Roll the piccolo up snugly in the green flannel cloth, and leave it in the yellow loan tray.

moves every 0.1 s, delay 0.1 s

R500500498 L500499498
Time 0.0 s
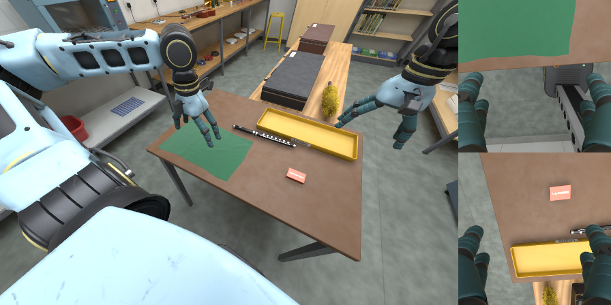C552 R592567324500600500417500555111t519434631i519566631m481566631r481434631e598526248 L476580335500600500583500445112t519566631i519434631m481434631r481566631e405527308

B502503504
B506512513
L499500500 B512525526
B517538539
B521548549
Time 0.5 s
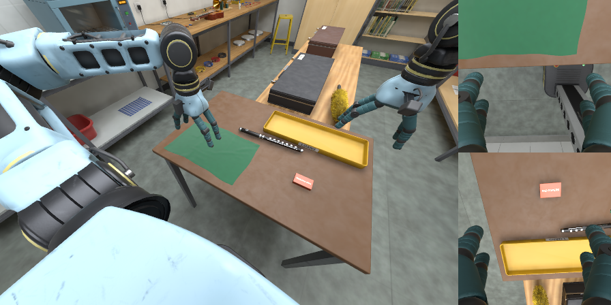C551 R592567324499600500417499555111t519434631i519566631m481566631r481434631e598527247 L476580336500600500583501445112t519566631i519434631m481434631r481566631e406527309

B523554556
R498498499 B525558560
B525558561
B524555558
B521549552
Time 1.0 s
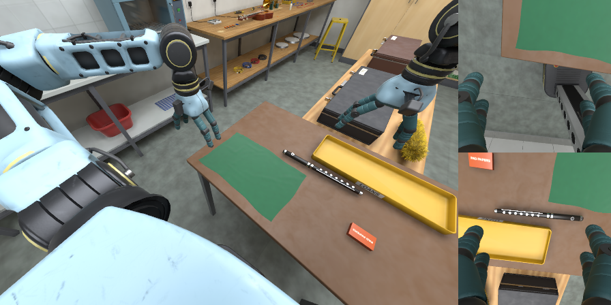C552 R592567323500600500417500555111t519434631i519566631m481566631r481434631e601526243 L476580335500600500583500445112t519566631i519434631m481434631r481566631e408527307

B518541543
B513531532
B508518519
hold
hold
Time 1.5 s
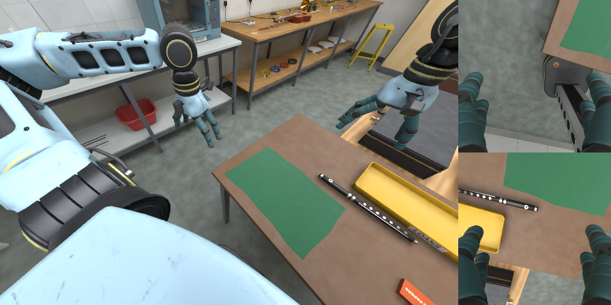C552 R593567323500600499417501555111t519434631i519566631m481566631r481434631e601526246 L477581334501600499583499445112t519566631i519434631m481434631r481566631e407526306

hold
hold
hold
hold
hold
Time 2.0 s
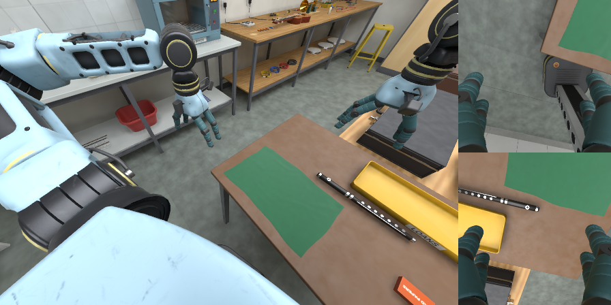C552 R592567324500600500417500555111t519434631i519566631m481566631r481434631e598526248 L476580335500600500583499445112t519566631i519434631m481434631r481566631e405527308

hold
hold
L500500499
L502502503501502498500
L505505507503505495500e498502499
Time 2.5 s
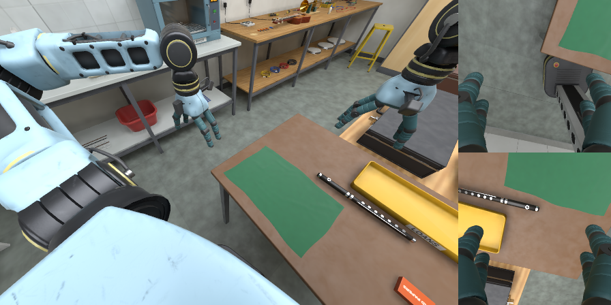C552 R592567324500600500417500555111t519434631i519566631m481566631r481434631e598526249 L476580336500600500583500445112t519566631i519434631m481434631r481566631e405527308

L509507513506509492500e496504498
L513510519509513488500e495506497
L518512525513517485500e494510497
L522513530517521483500e494513498
L526513534521526481500e493517498
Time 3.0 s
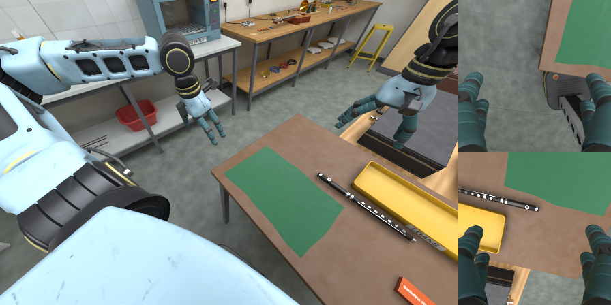C552 R592567324500600500417500555111t519434631i519566631m481566631r481434631e598526249 L481584343514599508574495433112t519566631i519434631m481434631r481566631e403529307

L531512537527531480500e492519498
L536510538533536479500e492522498
L541506536539540479500e494525500
L546501530546544480500e495527501
L550494522554548481500e496528502
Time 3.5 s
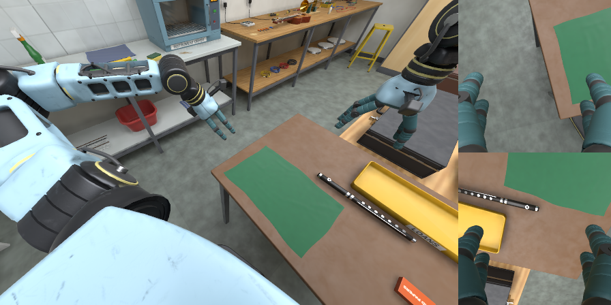C552 R592567324500600500417500555111t519434631i519566631m481566631r481434631e598526248 L494588358547583530538512408112t519566631i519434631m481434631r481566631e401536307

L553486510564551484500e499527504
L550474499577554488500e499521503
L539463488590554495500e498511499
L522454480603552503500e494500492
L504450472613547511500e489491483
